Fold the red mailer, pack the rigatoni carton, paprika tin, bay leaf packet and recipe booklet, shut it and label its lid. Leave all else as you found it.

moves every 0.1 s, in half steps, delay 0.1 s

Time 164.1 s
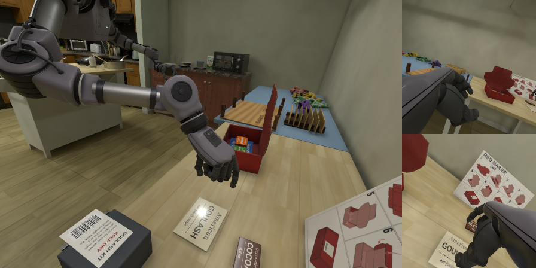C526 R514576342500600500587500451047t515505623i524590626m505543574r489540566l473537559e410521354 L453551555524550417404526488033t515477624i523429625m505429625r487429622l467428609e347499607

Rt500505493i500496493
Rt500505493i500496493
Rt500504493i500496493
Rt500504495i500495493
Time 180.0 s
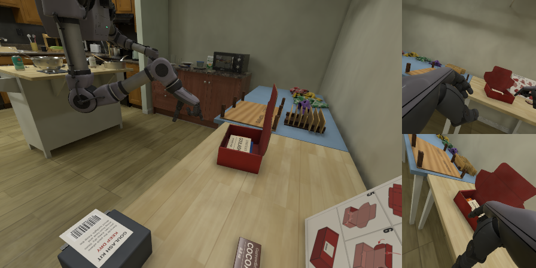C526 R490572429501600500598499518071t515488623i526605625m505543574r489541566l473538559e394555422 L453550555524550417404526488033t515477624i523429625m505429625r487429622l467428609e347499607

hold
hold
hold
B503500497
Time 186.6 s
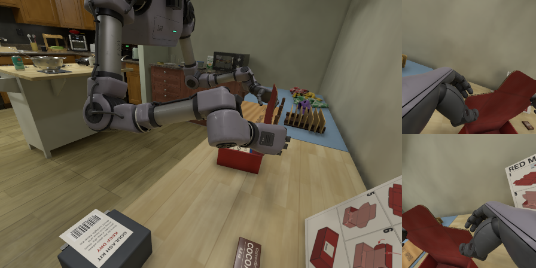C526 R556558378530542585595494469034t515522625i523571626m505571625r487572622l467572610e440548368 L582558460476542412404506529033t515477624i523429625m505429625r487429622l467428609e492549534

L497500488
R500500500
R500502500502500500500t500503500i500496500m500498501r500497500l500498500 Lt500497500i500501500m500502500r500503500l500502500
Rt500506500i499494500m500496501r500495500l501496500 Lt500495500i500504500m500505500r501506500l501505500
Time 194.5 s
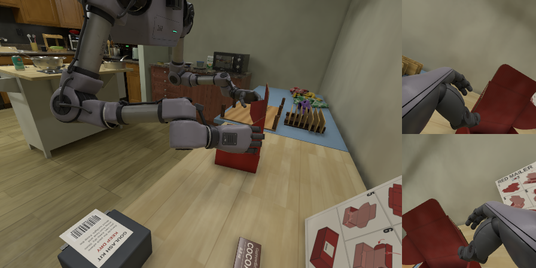C526 R542561381550537579587475457048t515516624i523578625m505579625r486579622l465579610e417546372 L568561467498536407404525512049t515485624i523421625m505421625r486421621l465421609e469546544

R543490483492464505500 L547492491510536501500
R543492493492466503500m500499500r500499500 L538492481508534499500i500501500m500501500r500501500l500501500
R540494505492470503500 L530494472508532499500
R530496524494476502500l500499500 L513494463506524498500t500498500
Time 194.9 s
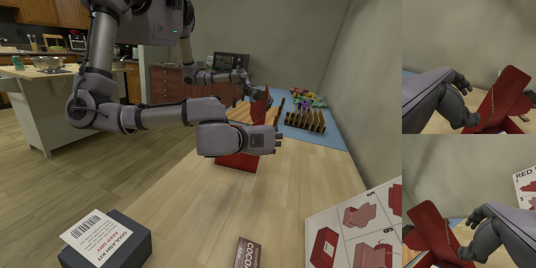C526 R550559378527543586596477481048t515516624i523578625m505579625r486579622l465579610e435545363 L577560465475543413410522537048t515485624i523421625m505421625r486421621l465421609e489546543

R521498548 L490498449504512498500t500499500i500501500
R505502567498496498500 L466502443500504496500
R493504570498500496500 L456504445498500496500
R484506561497500490500 L453506458497500490500
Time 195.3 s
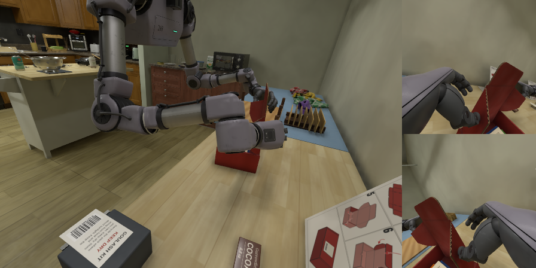C526 R554559386517545587597477493048t515516624i523578625m505578625r486578622l465578610e445549370 L575559456466545418415523548047t515484624i523422625m505422625r486422621l465421609e493549532

R473510544493500479500 L451510478495500480500
R460516531492500471500 L450516498492500471500
R452522523490500467500t501501501 L449522508488500467500t501501500
R453528517491500465500 L453528513489500465500
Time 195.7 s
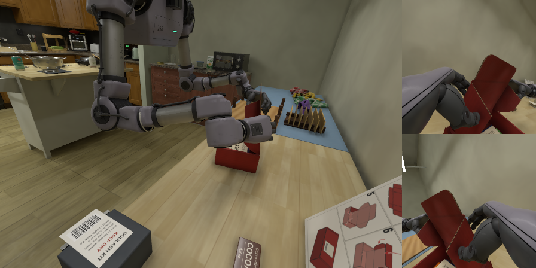C526 R548561396525546585592462494048t514515624i523578625m505578625r486578622l465578610e435551378 L565561451473546416420538546047t514484624i523422625m505422625r486422621l465421609e480551530

R455532513490500467500i500499500 L455534515488500467500
R463530511492500473500i500498500 L463532511492500473500
R475522508495500484500 L475520508495500484500
R490510503499500492500t502500500i500497500 L490510503496500494500i500503500
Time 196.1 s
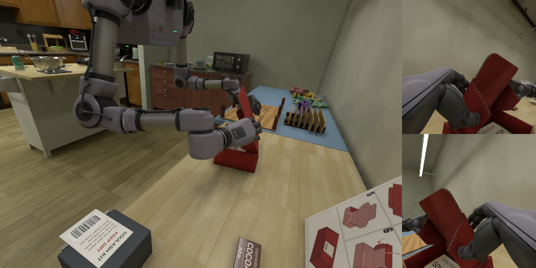C526 R541567398534546582583444497048t514516625i523579625m505578625r486578622l465578610e427550377 L557567453483546413430556543048t515485624i523421625m505422625r486422621l465421609e475550535

L498504502498500498500t501499500
R498502500i500496500
Li500504500
Rt501501499
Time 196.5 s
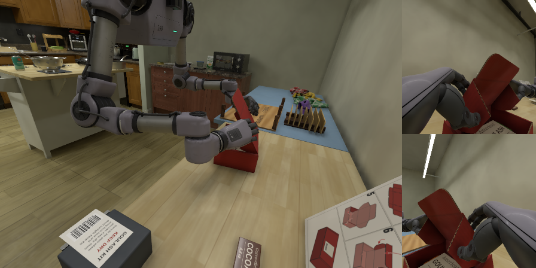C526 R540568399536545582580441498048t515515625i523579626m505578625r486578622l465578610e426550377 L556568454484545412431559543049t515485624i523421626m505422625r486422621l465421609e474550536

Lt501498501
R500500502t501503500i500498500r500499500 L498500500i500502499m500501500r500501500l500502500
R502498506498502502500t500505500i500497500r500496500l501497500 L496498496504498500500t500495500i500503500r500504500l501504500
R505496510494502502500t501519497i499490498m500496499r500495500l501495500 L497496490506496498500t501481496i499510498m500504499r500505500l501505500
R505496514492504503500t502532492i499483497m500492499 L495494488508496499500t502468491i499518497m500508498
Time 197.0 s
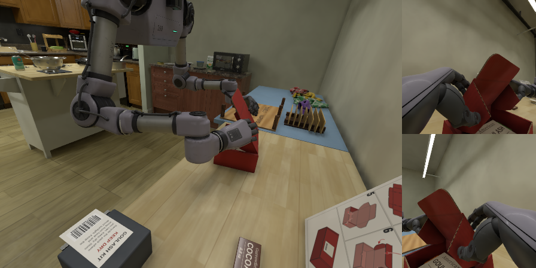C526 R540568399536546581581441498046t515517624i523578626m505578625r487576622l466576610e426550379 L556568453485546413431558543046t515483625i523422625m505423625r487424621l466424609e473550534

R505494516492504503500t504535488i498481496m500490498 L495494488508496497500t504464487i498520495m500509497r500502500
R505494516494504502500t503523491i499486497 L495494486506496498500t503477491i499516496m500506498
R507494517496502502500t502515494i499483495m500490498r500497500l501497500 L495496484504496498500t502483494i498519495m500509499r500504500l501503500
R509496517t501508498i499486497m500493500r501493500l501494500 L497496480m500508500r501507500l501507500
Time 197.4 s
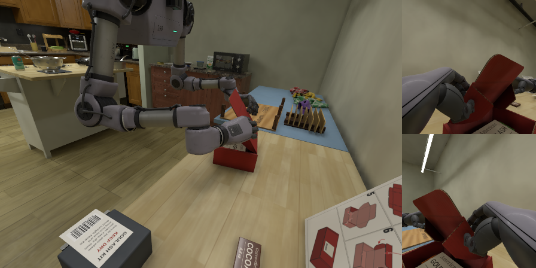C526 R541567401537551578582443499009t516543618i522566623m505568623r487573622l466573610e426551382 L556567451488550415431558544009t516458618i522435622m505432622r487427621l466427609e470551532

R509496517498500500500t501506499i499492499r501491500l502491500 L496496478t502486495i499514497m500508500r501509500l502509500
R507498515t501502501i500497501m500499501r501491500l502492500 L498496476t502484493m500506499r501509500l502508500
R505500510t501499502i500499501m500501501l501494500 L498498478t503483492i499513496l501506500
R503500508t500497502i500500501m500501501r500496500l501496500 L499498484m500503499
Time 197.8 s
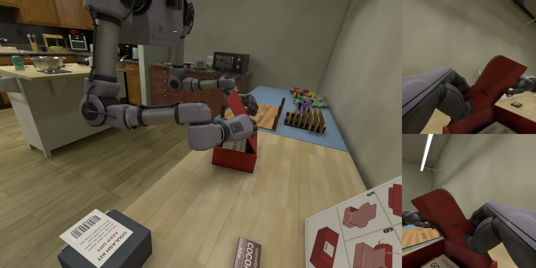C526 R542566403537552577582443499005t515541620i522560623m505561623r488564622l468564610e427552386 L556566448489551415431557543001t515457620i522441623m505441622r488437622l468436609e469552527

Rt500497501r500497500 L501498486t503480491i499515495m500505499r500503500l501503500
Rt499497501i500500501m500500501l500498500 L501498490i499516494
Rt500497501i500501501 L501498492t502478490i499518493m500507498r500503500l501503500
Rr500499500l500499500 L500498494t502478489i498519492m500508497r500503500
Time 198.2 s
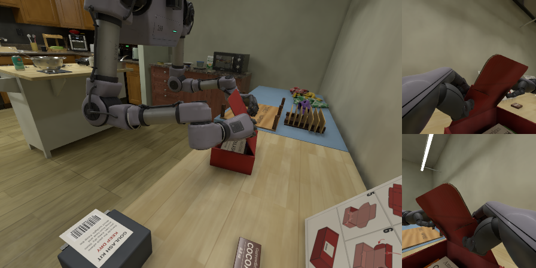C526 R543566404537552577582443499012t514535623i522562625m505562625r488559622l469560610e427552387 L556565446489551415431557543000t515457620i522441624m505442623r488442622l469441609e469553524

Ri500499500r500499500l500499500 Lt502477489l500502500
Rt500499500 L500502496
L502504496
Lt503476488i498520492m500509496r500502500l500501500
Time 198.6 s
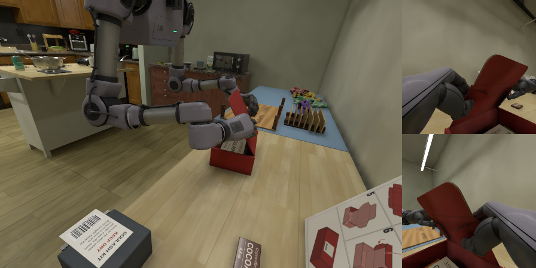C526 R543566404537552577582443499015t514533624i522563625m505562625r488558622l469559610e428552387 L556565445489551415431557543000t515457621i522441624m505443623r488444622l470443609e469553523

Ri500499499
L500504498502500500500r500506498l500501500
hold
Ri500499500
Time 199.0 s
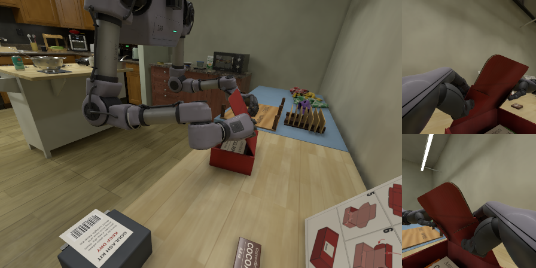C526 R543566404537552577582443499017t514531624i522563625m505562625r488558622l469559610e428552387 L557565445489551415431557544000t515457621i521442624m505443623r489445622l470444609e469553523

Rt500501500
R496500494t500501500i500499500
R491502483t500499500i500501500
R488502477m500501500r500501500l500501500
R488502475m500502500r500501500l500502500 L498504498t502476488m500509495
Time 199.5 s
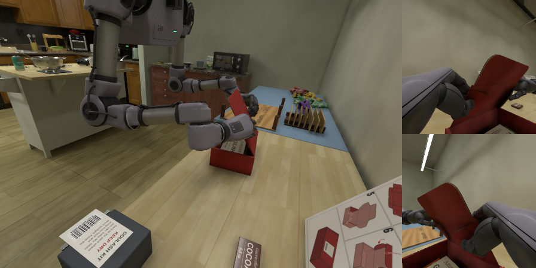C526 R542566403537552577582443499019t514530624i522565625m505562625r488558622l469559610e427552385 L557565445489551415431557544000t515457621i521442624m505443623r489445622l470444609e469553523

R482504471504500498500t500500499i500500499m500502500r500501500 L496506500500500496500
R473504460506500496500t500499500i500502500m500503500r500503500l499503500 L494508500498500494500
R465502455508500495500t500494500i501506500m500506500r499508499l499507500 L492510501497500492500
R465494455506500494500t501490500i501510500m500511500r499516499l498511500 L490512501497500490500
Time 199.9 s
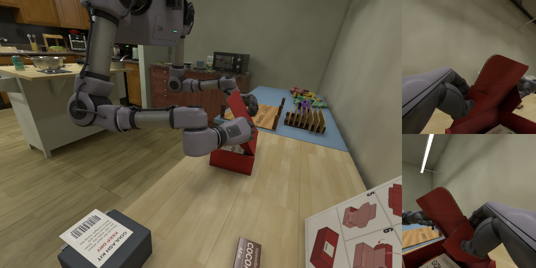C526 R538567397538550578581442498024t514528624i522568625m505566625r488562622l469561610e423549376 L556565445490551415432559543000t515458622i521442624m505443623r489446622l470444609e469553523

R468462472500498498500t501489500i501512499m500511500r499512499l497515500 L488514503497500486500
R473422488492494501500i501506500r499510500 L486516503497500486500
R484398505492494503500i500501500r500504500 L490512501497500490500t501477489m500510495
R495394516
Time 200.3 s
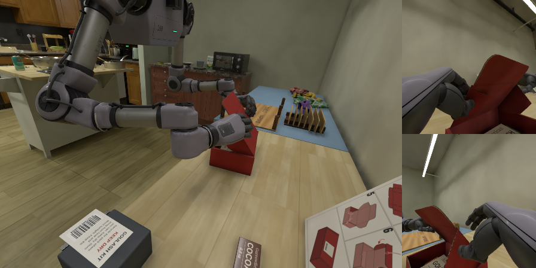C526 R532559391537549579580440499047t515517624i523580625m505578625r487576621l466577610e416541362 L554567446495549413438566541000t515458621i521442624m505443623r489446622l470444609e467552526

R507412539498498504500
R516436559498498506500
R526462584497496512500
R529482596497496516500t500499500i500501500m500501500r500501500l500501500 Li499518492m500510494
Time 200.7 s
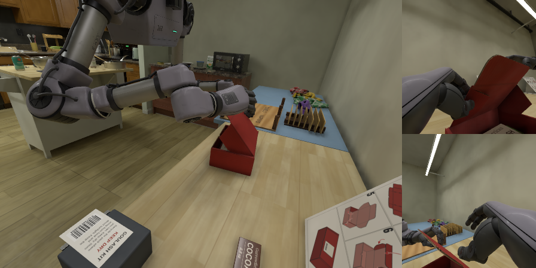C526 R532541397534553578582443503048t515516624i523578625m505578625r486579621l465578610e416542363 L554567446496548412439568540000t515458622i521443624m505444623r489446622l470444609e467552526

R531494599497498512500t500498500i500502500m500502500r500502500l499502500
R525502590498498506500
R516502561
R508502533
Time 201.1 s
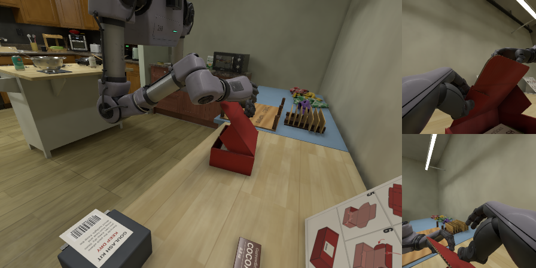C526 R538540419527557578586450506051t515514624i523580625m505580625r486580621l465580610e435554411 L554567446496548412439568540000t515458622i521442624m505444623r489446622l470444609e467552526

R503500512 Lt501476488i498519492m500512493r500505498l500502500
hold
R500500500
hold
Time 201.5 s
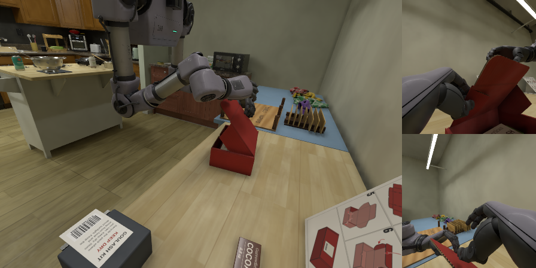C526 R539540422527557578586450506051t515514624i523580625m505580625r486580621l465580610e437553415 L554567446496548413439568540000t515458622i521443625m505444623r489446622l470446609e467552526

R496502500i500499500m500499500r500499500
R481520509502500502500
R465542517502500506500t500501500
R462558519505500516500t500504500i500499500r500499500l500499500
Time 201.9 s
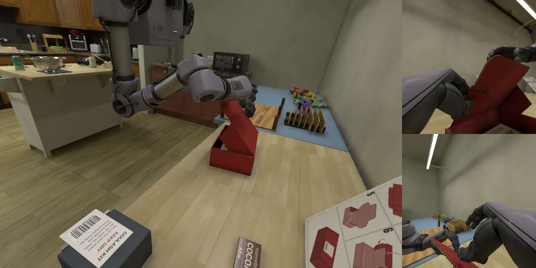C526 R537542422527557578587451506050t515514624i523579625m505580625r486580621l465580610e432553417 L554567446496548412439568541000t514458622i521443625m505444623r489446622l470446609e467552526

R473560512508500527500t500506500i500497500m500499500
R492556503512500531500t500501500i500498500 Lt503474488i499516493
R508550499512500531500t499495500i500500501
R516544495510500529500t498488501i500505500m500504500r500504500l499503500 Lt504471486i499512494r500507497
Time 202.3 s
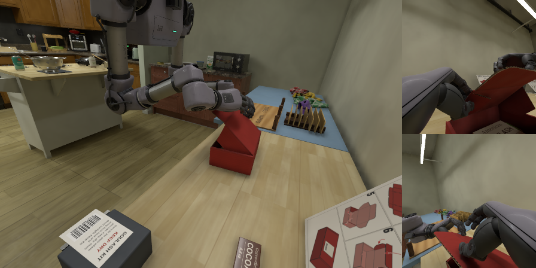C526 R532552425518556581593464504040t517524624i523577625m505579625r486579621l465580610e429552418 L554568446496549413439568541000t513461623i521447624m505445622r488444622l470446609e467552526

R518536495506500525500t497492501i500501500m500499500r500499500l500499500 Lt505470485i499510495
R516530495505500518500t496489501i500502500m500502500r500502500l500501500 Lt507469485
R516524497503500512500t495492500i500499500m500499500r500499500l500500499 Li500507497r501509496
R514520499501500508500t494488500i500504500m500504500r500504500l499504500
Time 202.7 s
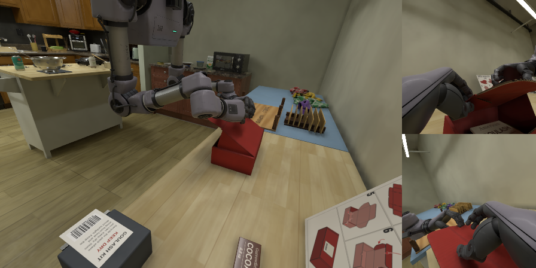C526 R535559424508553584598481502048t519517624i523580626m505580625r486580621l465580610e434553415 L554568446496549413439568541000t511462623i521449622m505446622r488443623l470446609e467552526

R514518499502500506500t493492500i500501500m500501500r500501500l500501500 Lt508468484i500506498
R514518499502500506500t492491499i500504500m500504500r500504500l499503500 Lt509467484i500505498
R514520499502500506500i500502500m500502500r500502500l500501500
R510516499498500500500t491491499i500505500m500505500r500505500l499505500 Li500504498r501510495
